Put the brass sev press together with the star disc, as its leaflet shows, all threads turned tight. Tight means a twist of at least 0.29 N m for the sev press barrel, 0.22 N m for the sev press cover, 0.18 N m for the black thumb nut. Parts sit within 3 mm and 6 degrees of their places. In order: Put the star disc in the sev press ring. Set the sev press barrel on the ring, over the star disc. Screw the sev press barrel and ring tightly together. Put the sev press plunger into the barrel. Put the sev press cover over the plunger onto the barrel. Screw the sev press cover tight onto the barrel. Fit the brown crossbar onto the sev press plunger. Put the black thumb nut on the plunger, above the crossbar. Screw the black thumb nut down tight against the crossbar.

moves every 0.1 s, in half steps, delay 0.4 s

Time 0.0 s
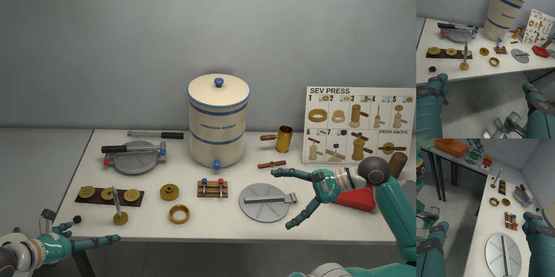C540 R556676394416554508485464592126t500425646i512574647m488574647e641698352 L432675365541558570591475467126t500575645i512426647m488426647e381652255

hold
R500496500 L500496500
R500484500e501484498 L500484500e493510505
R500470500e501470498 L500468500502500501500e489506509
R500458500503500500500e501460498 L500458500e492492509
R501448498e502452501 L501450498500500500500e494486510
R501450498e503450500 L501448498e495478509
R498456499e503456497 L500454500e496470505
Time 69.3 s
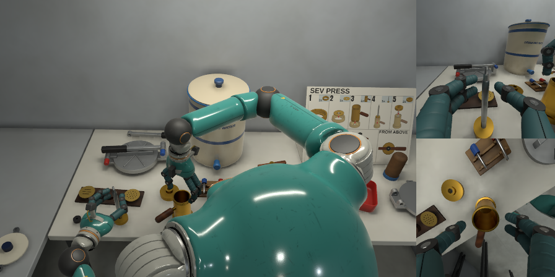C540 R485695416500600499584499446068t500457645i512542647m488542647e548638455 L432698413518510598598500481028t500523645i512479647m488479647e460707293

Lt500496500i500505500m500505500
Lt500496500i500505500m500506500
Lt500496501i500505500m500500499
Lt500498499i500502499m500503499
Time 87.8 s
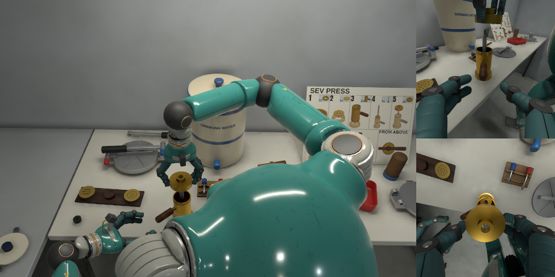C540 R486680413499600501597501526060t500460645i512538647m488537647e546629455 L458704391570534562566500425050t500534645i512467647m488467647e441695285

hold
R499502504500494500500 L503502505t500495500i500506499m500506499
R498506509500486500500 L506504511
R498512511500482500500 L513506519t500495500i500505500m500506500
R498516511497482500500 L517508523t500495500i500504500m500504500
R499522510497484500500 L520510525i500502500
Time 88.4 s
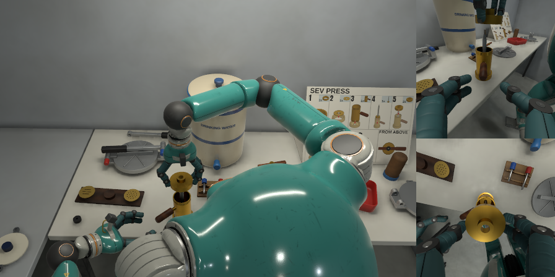C540 R486680413500600501597500526060t500460645i512538647m488537647e546629455 L458704391570534562566500425050t500534645i512467647m488467647e441695285

R499526507500490500500 L522512527
R500528503500494500500 L520510523t500495499i500504499m500504499e511514520
R500530500500498500500 L520508517t500499500i500501500m500501500
R500534497 L519508514t500501500
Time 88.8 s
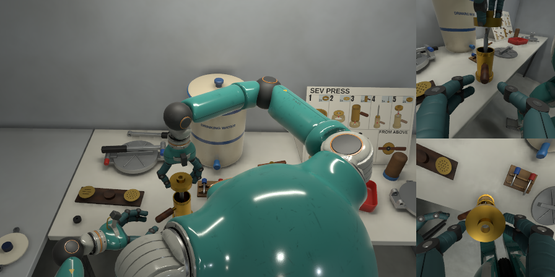C540 R485682415500600500593500537060t500460645i512538647m488537647e547631456 L460706395570534562566500425038t500529645i512473646m488474647e441697288

R500536497 L515508513
R500534500 L509506511m500499500
R500532500 L508504507
R500526500
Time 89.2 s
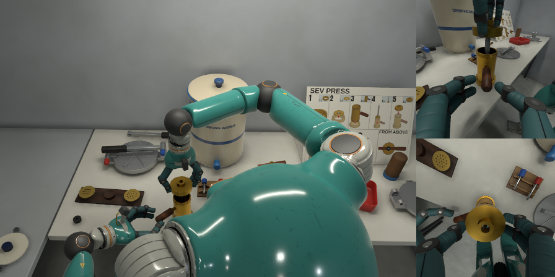C540 R485689416500600499591501542060t500460645i512538647m488537647e548634456 L465708400570534562566500425031t500524645i512476646m488477646e443700293

R501518498
R500512500
R500506500
R500506500
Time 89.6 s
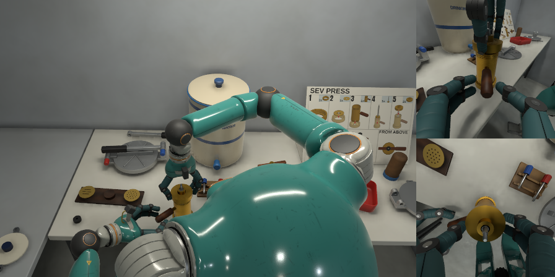C540 R485697416500600499591500542060t500460645i512538647m488537647e548639455 L467709403570534562566500425034t500526645i512476646m488476646e444701295

hold
hold
R500506500500516500500 Lt500492500i500508500m500508500
R500504500500534500500 Lt500499500i500501500m500501500
R500504500500556500500 Lt500494499i500504499m500505499
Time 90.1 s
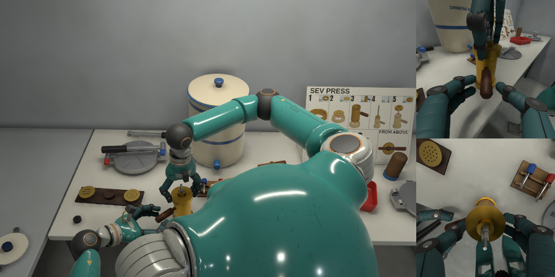C540 R485699415500600499591501542060t500460645i512538646m488537647e549640455 L468709403570534562566500425034t500526645i512476646m488475646e444701295

R500504500500576500500 Lt500496500i500504500m500505500
R500504500500592500500 Lm500504500
R499504502500604497500 Lt500497501m500504501
R499504502500610497500e497510497 Lt500502500i500504500m500504500
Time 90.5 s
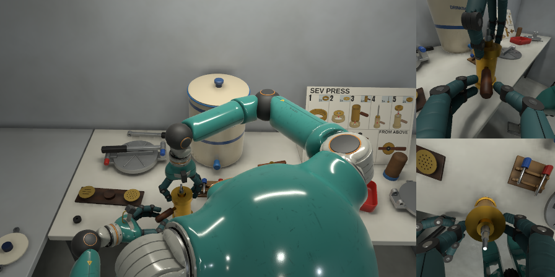C540 R485699415500600500597500525060t500460645i512538647m488537647e548640455 L468709403570534562566500425027t500523645i512479646m488479646e444701295

R500504500501610498500 Lt500495498i500503499m500503499
R502504501501610498500 Lt500490496i500506498m500506497
R502504501500610500500 Lt500483494i500510496m500510496
R502504501500610497500 Lt500486495
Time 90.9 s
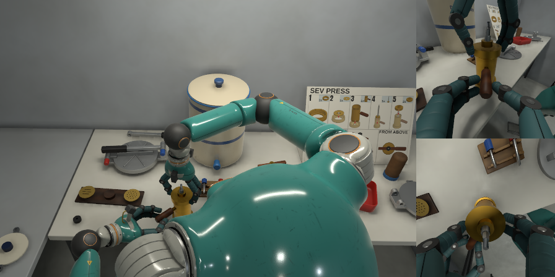C540 R485699415502600499590498457060t500460645i512538647m488537647e548643454 L468709403570534562566500425019t500519646i512483646m488483647e444701295

R502504501500610497500 Lm500509497
R503504500500610497500 Li500509497m500510497
R503504500500610497500
R504504501500610497500
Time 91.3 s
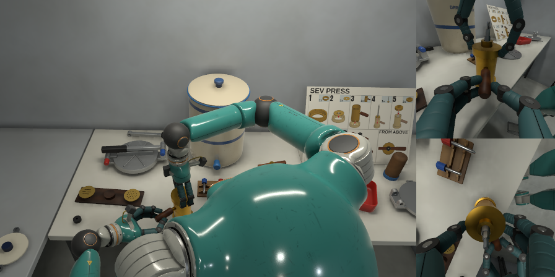C540 R485699416502600498529498404060t500460645i512538647m488537647e548646454 L468709403570534562566500425012t500516644i512486645m488486645e444701295

R503504500501610498500e507508501
R503504500501610498500e506490505
R504504498500610497500
R504504498500610497500e507508501
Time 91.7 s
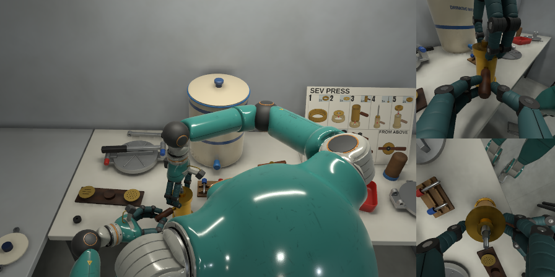C540 R485699416502600496450498414060t500460645i512538647m488537647e548649453 L468709403570534562566500425012t500516644i512486645m488487646e444701295

R504504498500610497500
R504504498500610497500
R503504497500610497500e503498503
R503504497500610497500
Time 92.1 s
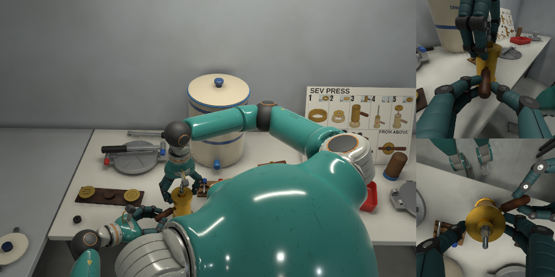C540 R485699416501600496402500478060t500460645i512538647m488537647e549650453 L468709403570534562566500425012t500516644i512486645m488487646e444701295

R503504497500610497500e501506498
R503504497500610497500
R501504496500608497500e499494502
R501504496500610497500
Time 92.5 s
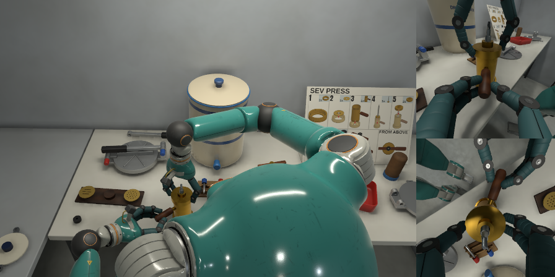C540 R485699416499600496418501557060t500460645i512538647m488537647e550651454 L468709403570534562566500425012t500515644i512486645m488487646e444701295

R501504496498610499500e498506496
R500504497498610499500
R500504497498602499500
R500504497498566499500
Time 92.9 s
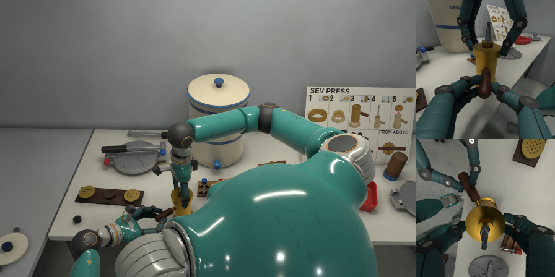C540 R485699416498600498485502599060t500460645i512538647m488537647e550651453 L468709403570534562566500425012t500515644i512486646m488487646e444701295

hold
hold
hold
R501504498498496499500t500508499i500493499m500493499
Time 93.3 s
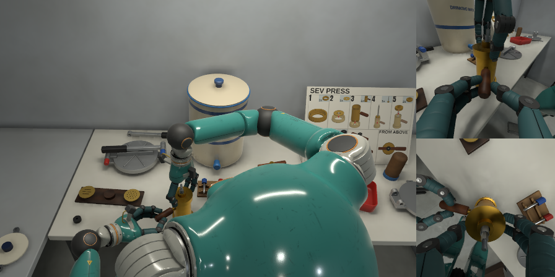C540 R485699416498600499557502582060t500460645i512538646m488537647e550654452 L468709403570534562566500425012t500515644i512486646m488487646e444701295

R501504498500492500500t500501500i500499500m500499500
R501502498499488502500t500499500i500501500m500502500
R501502498497480500500t500497500i500503500m500503500
R500500500498466499500t500496500i500504500m500504500
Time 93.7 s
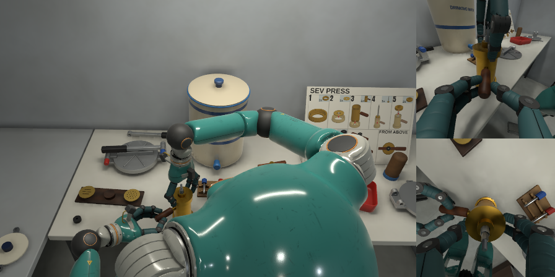C540 R485699416499600499560501580060t500460645i512538647m488537647e550654452 L468709403570534562566500425012t500515644i512486646m488487646e444701295

R500498500500448500500t500494500i500507500m500508500
R500498500499424502500t500496500m500506500
R500500500499402502500i500503500
R500502503499392502500e503476508
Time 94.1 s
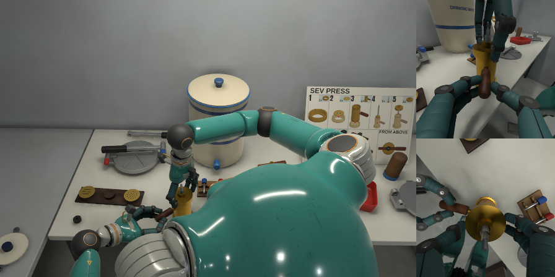C540 R486700415499600498550502587065t500457645i512540646m488539647e550654452 L468709403570534562566500425012t500515644i512486646m488487646e444701295

R500500503499390502500
R499500502499392502500
R499500502499392502500
R499500502499390502500
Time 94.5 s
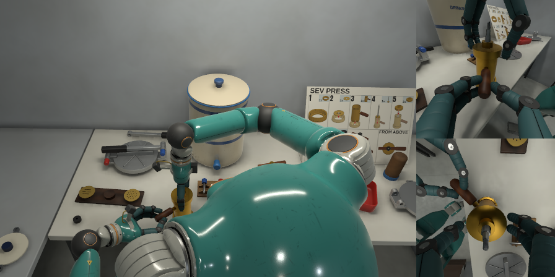C540 R486699415499600497489503599075t500453645i512546647m488545647e550651453 L468709403570534562566500425012t500515644i512486646m488487646e444701295

R500500500499390502500
R500500500499390502500
R500500500499390502500
R500500500499390502500
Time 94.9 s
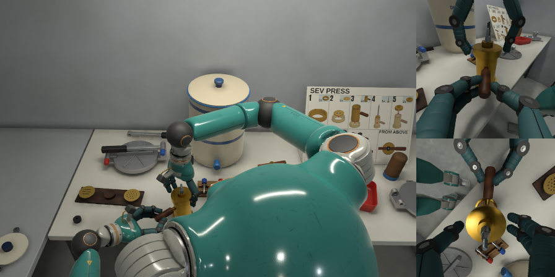C540 R485699416500600496420502560075t500453645i512546647m488545647e550647454 L468709403570534562566500425012t500515644i512486646m488487646e444701295

R497500500500392503500
R497500500500390503500
R498500499500390500500
R498500499500390500500
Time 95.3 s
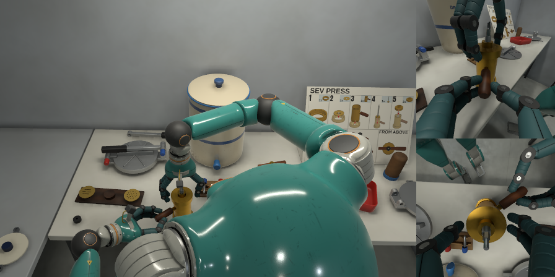C540 R485699416501600495402500481075t500453645i512546647m488545647e550644455 L468709403570534562566500425012t500515644i512486646m488487646e444701295

R500500500499390502500e496482502
R501500498499390502500
R501500498499392502500
R498500499499392502500
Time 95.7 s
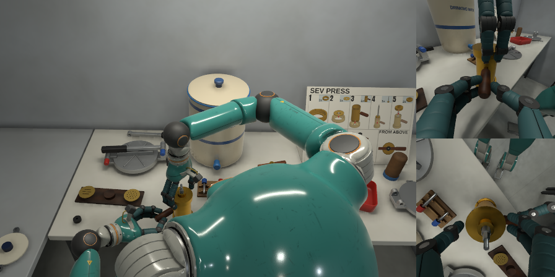C540 R485699416503600497448499415075t500453645i512546647m488545647e548642455 L468709403570534562566500425012t500515644i512486646m488487646e444701295

R498500499500390503500
R501500498500390503500
R501500498500390500500 Lm500511495
R500500500500392500500
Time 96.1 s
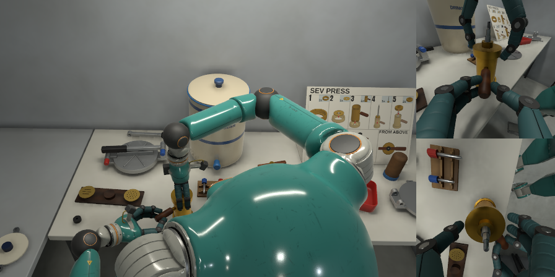C540 R485699416503600498527497404075t500453645i512546647m488545647e547639455 L468709403570534562566500425012t500515644i512486646m488487646e444701295

R500500500499390502500
R502500501499390502500
R501500498500398503500
R500500500502438501500
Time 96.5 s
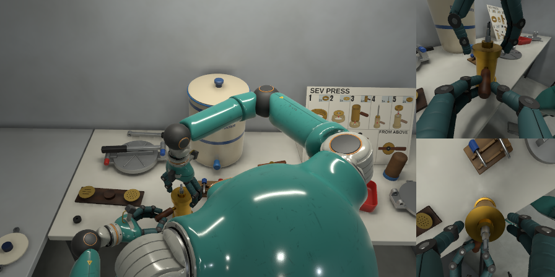C540 R485699415502600499590498456075t500453645i512546647m488545647e547637455 L468709403570534562566500425012t500515644i512486645m488487646e444701295

R500500500500478500500
R500500500
hold
Rt500505500i500496500m500496500
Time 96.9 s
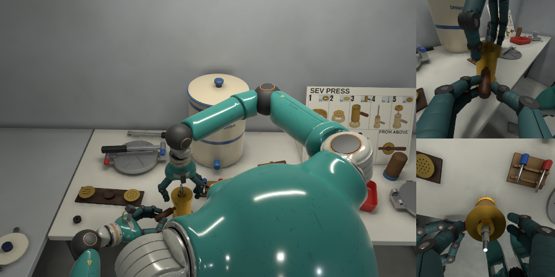C540 R485699415499600500595501530075t500453645i512546647m488545647e548636455 L468709403570534562566500425012t500515644i512486645m488487646e444701295

R502500501498502499500i500495500m500495500
R500500503497500497500t500505500i500495500m500495500
R500500503t500505500i500495500m500495500
Rt500505500i500495500m500495500
Rt500499500i500495500m500495500
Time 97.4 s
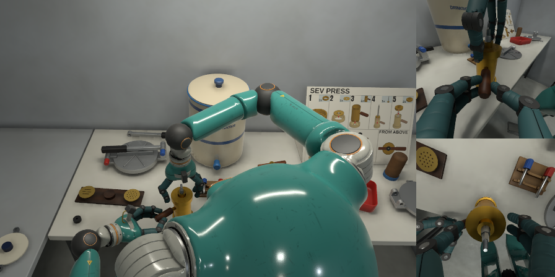C540 R485699415500600499594501534074t500454645i512545647m488545647e548636456 L468709403570534562566500425012t500515644i512486645m488487646e444701295

Rt500499500i500495500m500499500
Rt500504500i500498500m500498500
Rt500512499i500495499m500494499
Rt500518497i500490498m500489498
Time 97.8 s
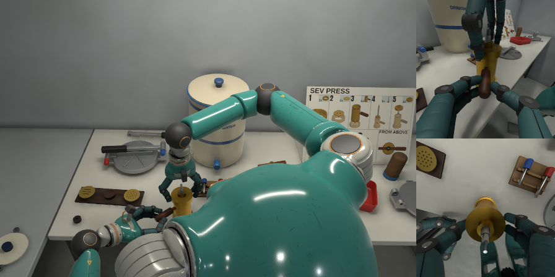C540 R485699416501600498594500534063t500459645i512539647m488539647e548636456 L468709403570534562566500425012t500515644i512486645m488487646e444701295

R500500500500504500500t500518497i500489498m500489498
R500500500500516500500t500518497i500488498m500487498
R500500500500532500500e502496501
R500500500500556500500
R502500501500576500500
R502500501498590499500
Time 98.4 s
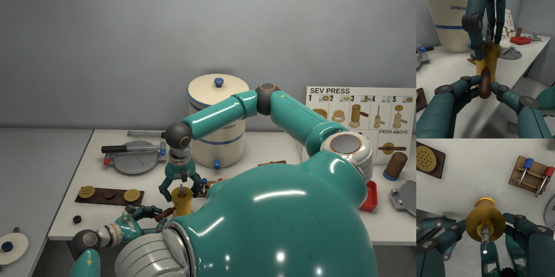C540 R485699416501600498594500533060t500460645i512537646m488537646e548636456 L468709403570534562566500425012t500515644i512486646m488487646e444701295

R500500500500600497500
R500500500501606498500
R500500500501608498500e502504501
R502500501501608498500
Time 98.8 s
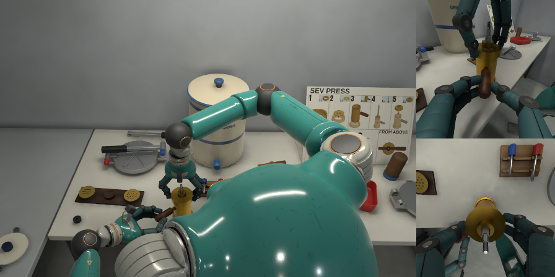C540 R485699416500600498600499494060t500460645i512537646m488537646e549636456 L468709403570534562566500425012t500515644i512486646m488487646e444701295

R502500501501606498500
R500500500500606500500
R502500501498608499500
R502500501500608497500
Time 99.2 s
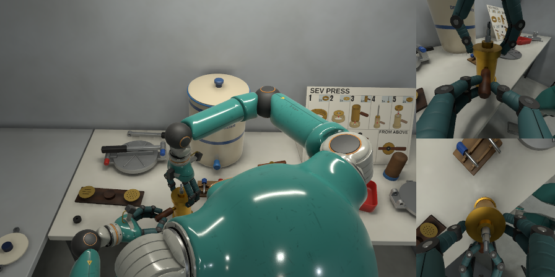C540 R485699416501600497566498425060t500460645i512537646m488537646e549638456 L468709403570534562566500425012t500515644i512486645m488487646e444701295

R500500500500606497500e498504499
R501500498501606498500
R503500500501608498500
R500500500500606500500
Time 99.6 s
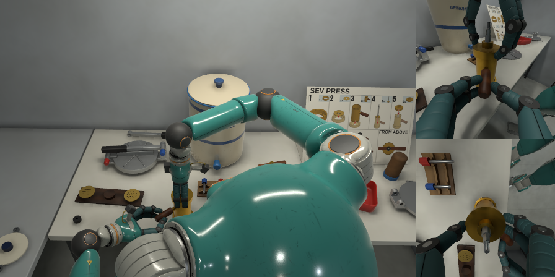C540 R485699416500600497492497400060t500460645i512537646m488537646e549640455 L468709403570534562566500425012t500515644i512486646m488487646e444701295

R500500500500606500500
R501500498500606497500
R500500500500606497500
R500500500501608498500e501508498
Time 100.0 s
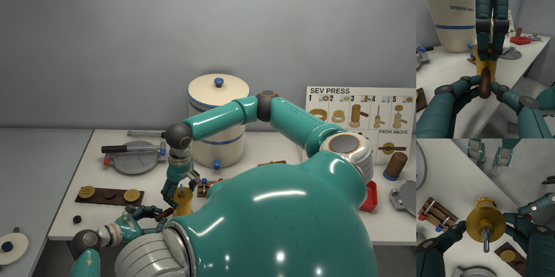C540 R485700416500600498422499437060t500461645i512538646m488538646e549642455 L468709403570534562566500425012t500515644i512486646m488487646e444701295

R503500500501608498500
R501500498500606497500
R500500500500606497500
R500500500500606497500
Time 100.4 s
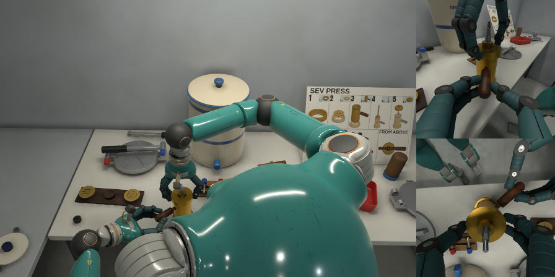C540 R485700416500600497401501512060t500461645i512538646m488538646e549646455 L468709403570534562566500425012t500515644i512486646m488487646e444701295

R501500498501608498500
R503500500500608500500e503514497
R502502501498606499500
R500500500498606499500
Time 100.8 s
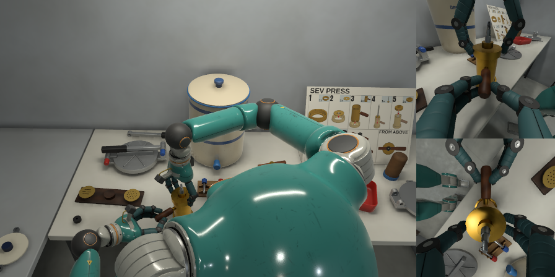C540 R485700416500600498440502580060t500461645i512538646m488538646e549648454 L468709403570534562566500425012t500515644i512486646m488487646e444701295

R501500498500600497500
R501500498501562498500
R502500501500522500500
hold
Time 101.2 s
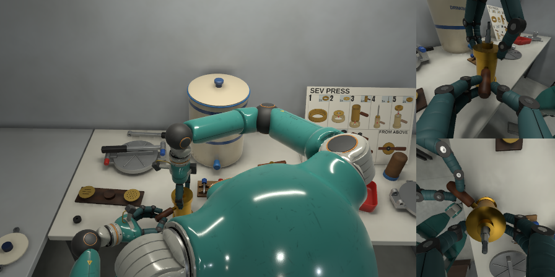C540 R485700416500600498517502599060t500461645i512538646m488538646e549652453 L468709403570534562566500425012t500515644i512486646m488487646e444701295

hold
R500500500500494500500t500508499i500494499m500493499
R500500500500490500500t500501500i500500501m500500501
R501500498500486500500t500499500i500502500m500502500
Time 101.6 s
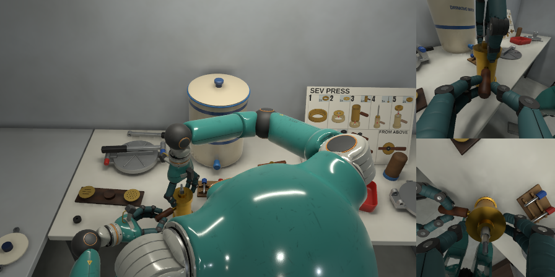C540 R485700416501600498561501579060t500460645i512538646m488537646e549655452 L468709403570534562566500425012t500515644i512486646m488487646e444701295

R500500500499480502500t500498500i500503500m500503500
R500500500499466502500t500497500i500504500m500504500
R502500501500448500500t500494500i500506500m500506500
R500498500500424500500t500494500
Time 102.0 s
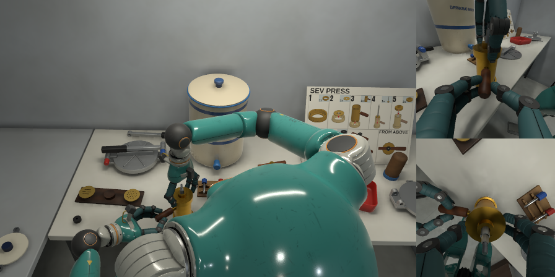C540 R485700416501600498558501581061t500459645i512538646m488538646e549655452 L468709403570534562566500425012t500515644i512486645m488487646e444701295

R498498499499402502500t500497500e501476508
R500500500499392502500m500502500
R499500502499392502500
R500500500499390502500
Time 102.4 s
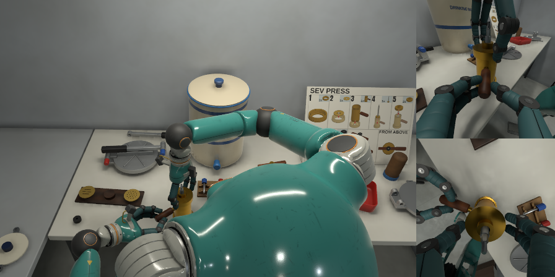C540 R486700416501600498536502593069t500456645i512543647m488542647e549654452 L468709403570534562566500425012t500515644i512486645m488487646e444701295

R500500500499390502500
R500500500499392502500
R500500500499392502500
R500500500499392502500
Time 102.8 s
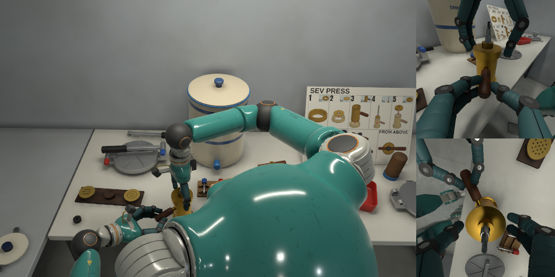C540 R485700416501600498460502592076t500453645i512546646m488546647e549649454 L468709403570534562566500425012t500515644i512486645m488487646e444701295

R500500500500390503500
R499500502500390503500
R500500500500392500500e497480503
R500500500500392500500
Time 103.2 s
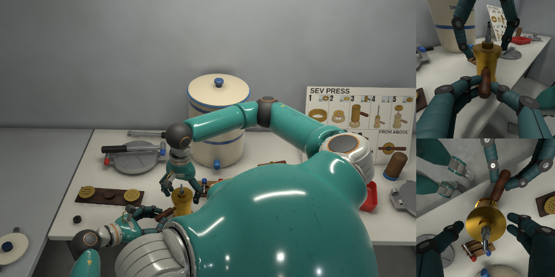C540 R485700416500600497405501532076t500453645i512546646m488546647e549646454 L468709403570534562566500425012t500515644i512486645m488487646e444701295

R498500499499390502500
R500500500499390502500
R500498500500390500500
R500500500499390502500
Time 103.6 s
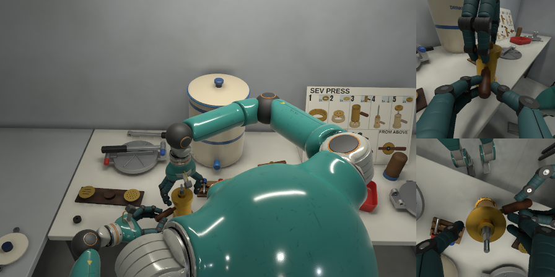C540 R485700416500600498412499452076t500453645i512546646m488546647e549643455 L468709403570534562566500425012t500515644i512486645m488487646e444701295

R500500500499392502500
R500500500500392503500
R500500500500390503500
R500500500500390500500
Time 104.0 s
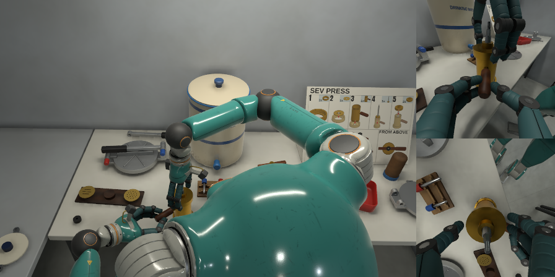C540 R485700416501600497476498403076t500453645i512546646m488546647e549640455 L468709403570534562566500425012t500515644i512486645m488487646e444701295

R500500500500392500500
R498500499499390502500
R500500500499390502500e500486500
R499500502500392503500
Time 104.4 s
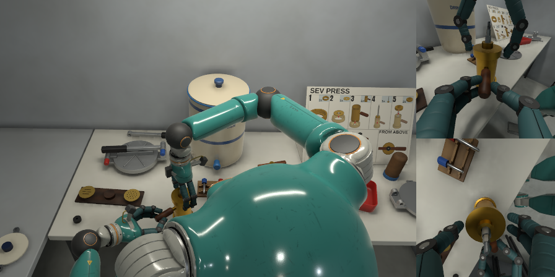C540 R485700416500600497556498417076t500453645i512546646m488546647e549639456 L468709403570534562566500425012t500515644i512486645m488487646e444701295

R500498500500400503500
R501500498500436500500
R500500500
hold
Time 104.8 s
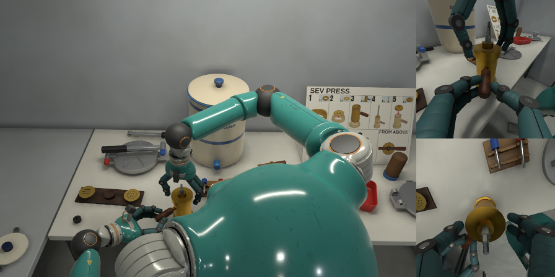C540 R485700416501600497599499485076t500453645i512546646m488546647e548636456 L468709403570534562566500425012t500515644i512486645m488487646e444701295

R500500500500500500500
hold
Rt500504500i500496500m500496500
Rt500505500i500495500m500495500
